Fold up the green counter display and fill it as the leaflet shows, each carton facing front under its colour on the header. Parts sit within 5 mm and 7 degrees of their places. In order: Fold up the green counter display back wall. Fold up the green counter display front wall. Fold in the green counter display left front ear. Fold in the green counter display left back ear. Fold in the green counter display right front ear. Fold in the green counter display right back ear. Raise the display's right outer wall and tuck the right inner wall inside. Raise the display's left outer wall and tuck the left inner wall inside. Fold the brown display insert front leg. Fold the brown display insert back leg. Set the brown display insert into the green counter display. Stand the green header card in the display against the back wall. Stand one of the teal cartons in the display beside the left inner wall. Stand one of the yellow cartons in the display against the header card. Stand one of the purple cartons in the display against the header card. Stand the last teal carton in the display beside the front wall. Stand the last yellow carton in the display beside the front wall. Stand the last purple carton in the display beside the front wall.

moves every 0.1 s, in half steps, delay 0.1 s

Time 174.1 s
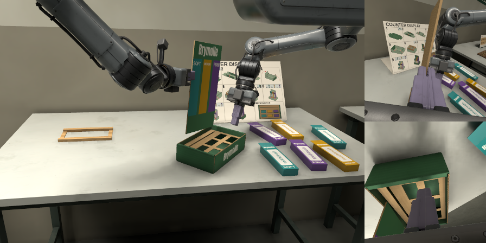C521 R550602509476591465582500443000e634518514 L509552484557514581582498443002e423485408

L501500498500502500500
L498500499
hold
R500502500 L500504500
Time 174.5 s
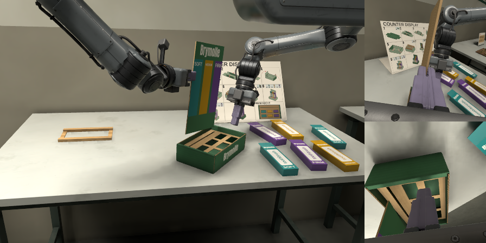C521 R550602509476591465582500443000e634518514 L509552483557514581582498442002e423485408

R501514503500502500500 L506518501
R500526504 L510532504
R501524503 L506530501
R500516500 L499520497
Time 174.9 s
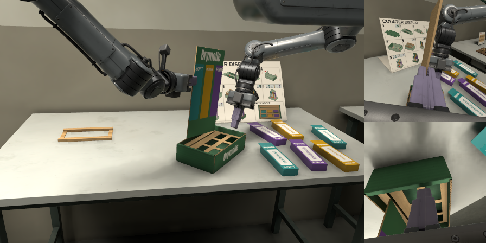C521 R550606509476591465582500443000e633519514 L510557484557513581582498442002e424490408

R498510499 L494512494
R498508499 L493508493
L491506492
L488506490
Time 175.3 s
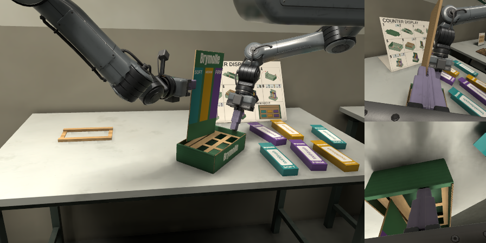C521 R550607509476591465582500443000e633520513 L509559483558512581582498442002e425491408

L486506489
L486504491
L488504493
L492500495
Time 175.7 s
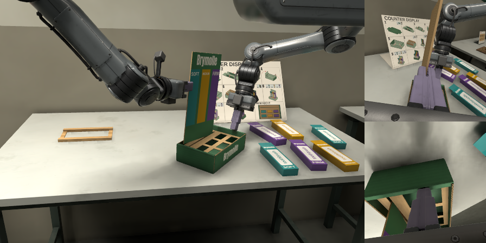C521 R550607509476591465582500443000e633520513 L506560481557514581582498442002e424489408

L499504494
L503510495
L503508495
hold
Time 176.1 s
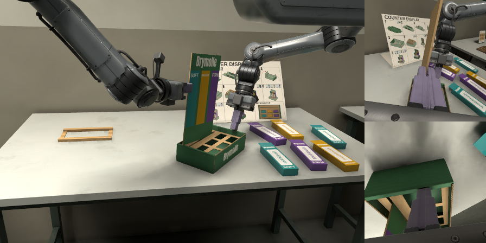C521 R550607509476591465582500443000e633520513 L506560480557513581582499442002e424490407

L499504497500500500500
hold
L502504501
L509504513
L515504521501500498500e503522514
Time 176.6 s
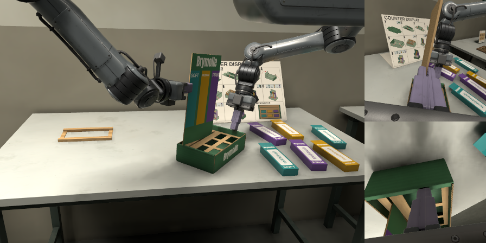C521 R550607509476591465582500443000e633520513 L507561481557514581582499442002e424490408

L514506518505500496500
L509510513509500494500
L502514501509500494500
L497518493508500495500
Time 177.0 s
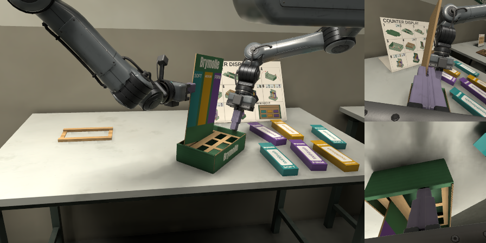C521 R550607509476591465582500443000e633520513 L509561484558507581582499442002e426496410

L493524489505500496500
L491528485502500497500
L491536480500500500500
L491542478498500503500
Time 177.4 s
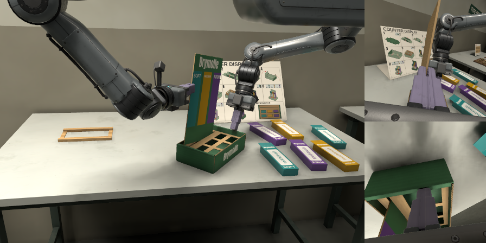C521 R550607510476591465582499443000e633520513 L508562483558497581581498442003e428501410

L489546479495500504504
L490548482
L492542483
R499506497
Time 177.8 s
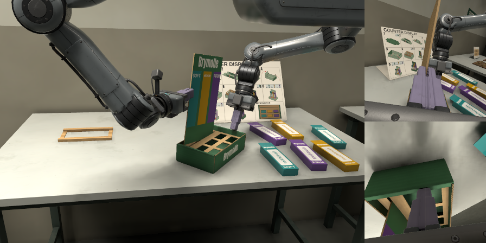C521 R550607510476591465582500443000e633520513 L507566481558494581581498442003e429505409

hold
L496526488
hold
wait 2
L496512488
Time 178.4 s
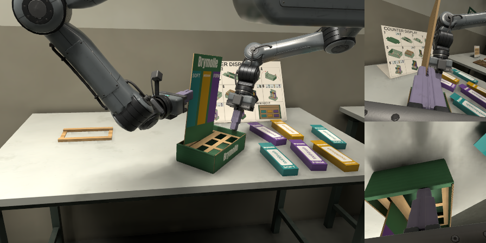C521 R550607510476591465582500443000e633520513 L507566481558495582582498442002e429505409

L496498488
L496482491
L498464496
L500456500
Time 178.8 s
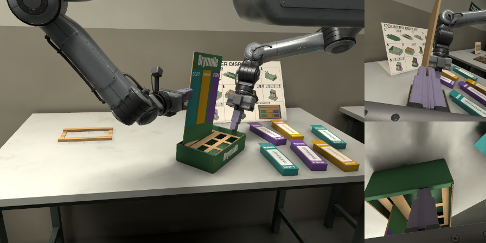C521 R550607510476591465582500443000e633520513 L507562480558500582582498442002e427499409

L500458500
L500474500
hold
hold
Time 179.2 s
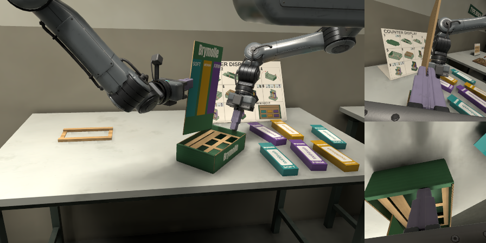C521 R550607510476591465582500443000e633520513 L507556480558500582582498442002e425494408

hold
L512508510503498499500
L525518520506496499500
R500506500 L519520514
L503516502
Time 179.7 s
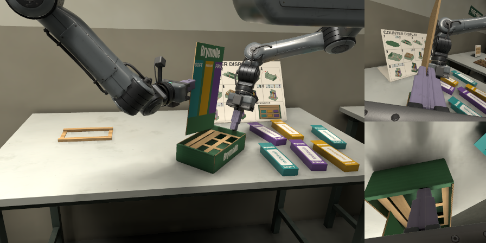C521 R550607510476591465582500443000e633520513 L510559483557497582582499443002e427501409

L494512494
L493508493
L488506493
L485504493
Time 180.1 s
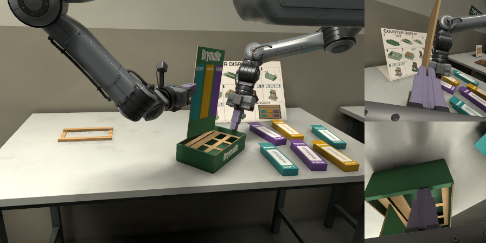C521 R550607510476591465582500443000e633520513 L509561482556497582583499443002e428501409

L485502493
L485502493
L488504493
L493504493
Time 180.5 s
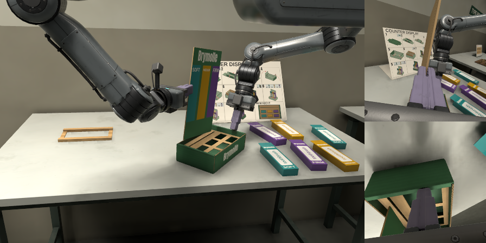C521 R550607510476591465582500443000e633520513 L506562480556497582583499444002e427500408

L500506493
L504510493
hold
L501502498
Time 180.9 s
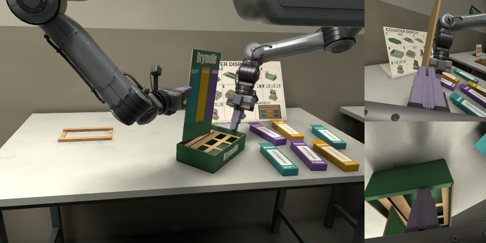C521 R550607510476591465582500443000e633520513 L506563479556497582583499444002e428501408

hold
hold
L510500514
L519500526501500498500
L516502524505500496500
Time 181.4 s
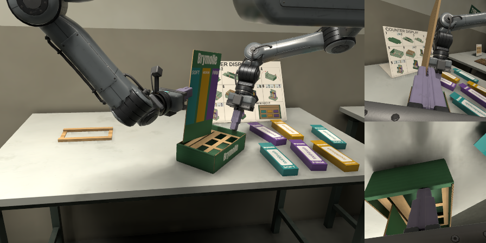C521 R550607510476591465582500443000e633520513 L508563481556497583583499444002e428503409

L507508511508500495500
L502512501508500495500
L498514496508500495500
L493514493508500495500
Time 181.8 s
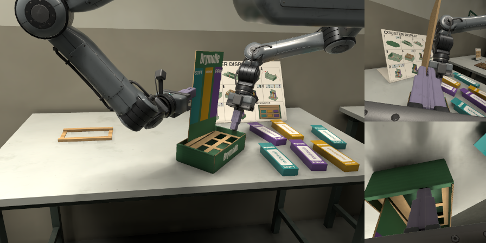C521 R550607510476591465582500443000e633520513 L509565483556491582582499443002e431509409

L494514491506500494500
L495514490505500496500
L495514490505500496500
L494518491504500498500
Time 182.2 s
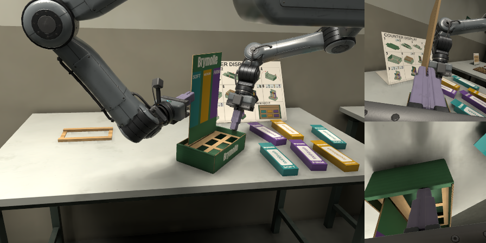C521 R550607510476591465582500443000e633520513 L508568481556485582582499443002e434513409

L496520495
hold
L500508500
hold
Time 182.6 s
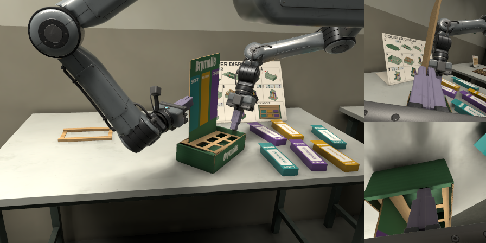C521 R550607510476591465582500443000e633520513 L508571480556482581582499443002e436516408

hold
hold
L498490499
L498478499
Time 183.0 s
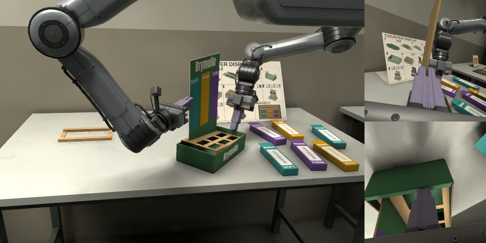C521 R550607510476591465582500443000e633520513 L508571480556483581582499443002e435515408

L497466501
L500460500
L500456500501500498500
L498458499
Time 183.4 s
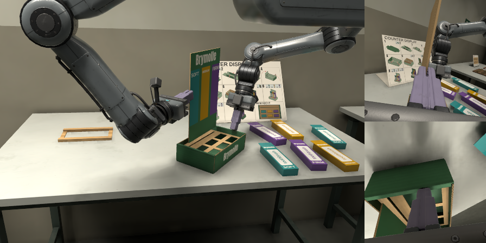C521 R550607510476591465582500443000e633520513 L508564480556484581582499443002e431508408

L498474499
hold
hold
hold
